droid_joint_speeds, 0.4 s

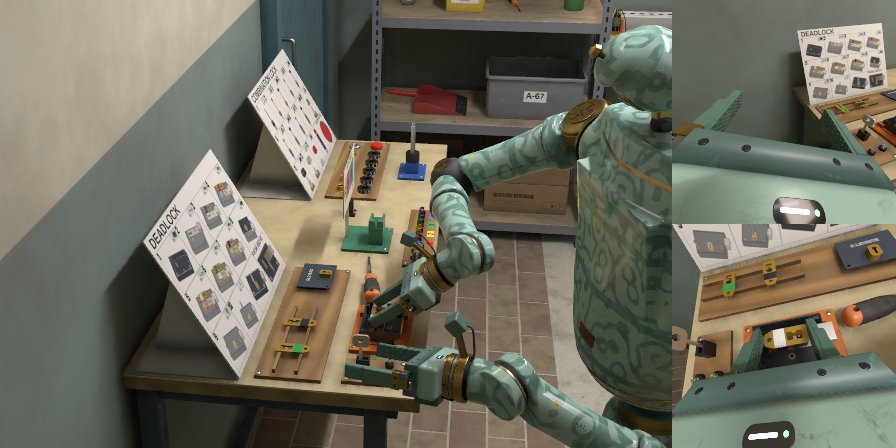R joints 63 37 -88 123 50 -124 -38, 489 -175 43, 74 -25 -63, -31 -95 2, 60. L joints 19 23 -7 114 66 -45 152, 579 177 179, 83 -56 -7, -55 -78 -30, 110. Torso joints 324. Base. Camera 812 1299 966, -15 -89 -44, -99 17 -1

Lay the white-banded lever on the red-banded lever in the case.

[0.00, 0.00, 0.00, -0.02, -0.02, 0.06, 0.00, 0.55, 0.00, 0.00, 0.00, 0.00, 0.00, 0.00, 0.00, 0.00, 0.000, 0.000, 0.000, 0.000]
